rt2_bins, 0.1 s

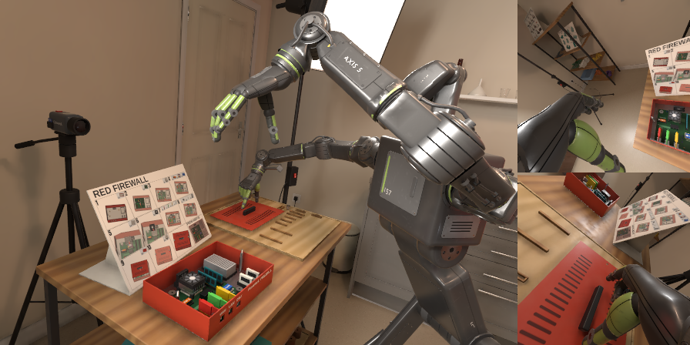R 375 -601 67, 0 0 -100, 70 71 0, 72, tips 15 -12 123, 15 106 124, 6 43 75, -10 40 66, -22 39 59. L 578 120 478, 0 0 -100, -100 0 0, 96, tips 15 12 123, 21 -106 124, 4 -106 125, -13 -107 122, -28 -104 102. Base. Camera 708 723 568, -25 -93 -25, -97 23 11

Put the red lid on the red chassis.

0 128 129 122 127 127 130 65 128 128 128 128 128 128 128 128 128 128 128 128 128 128 128 128 128 128 128 128 128 0 128 128 128 128 128 128 128 128 128 128 128 128 128 128 128 128 128 128
